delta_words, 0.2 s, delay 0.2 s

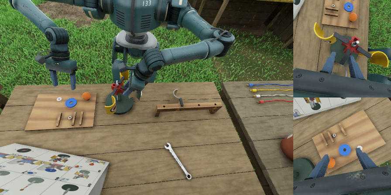R -327 529 387, -8 88 -46, -98 0 18, 74. L -42 505 364, -47 88 1, 2 0 100, 36. Base. Camera 1462, 8 84 54, 100 -10 0

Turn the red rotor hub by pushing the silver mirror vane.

R right 0 L left 19 up 1 near 33 cw 7 B500500500
